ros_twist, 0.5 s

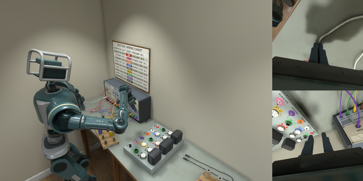R 554 -120 1061, 37 -3 -93, 5 100 -1, 25. L 272 507 826, 23 -22 -95, 70 71 1, 2. Base. Camera 18 -1103 1779, 44 78 -44, 86 -50 -2

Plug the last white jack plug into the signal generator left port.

right_twist: {linear: {x: 0.000, y: 0.000, z: 0.000}, angular: {x: 0.00, y: 0.00, z: 0.00}}
right_gripper: {position: 0.025}
left_twist: {linear: {x: -0.083, y: 0.077, z: -0.003}, angular: {x: 0.08, y: 0.09, z: 0.27}}
left_gripper: {position: 0.000}
cmd_vel: {linear: {x: 0.000, y: 0.000}, angular: {z: 0.000}}
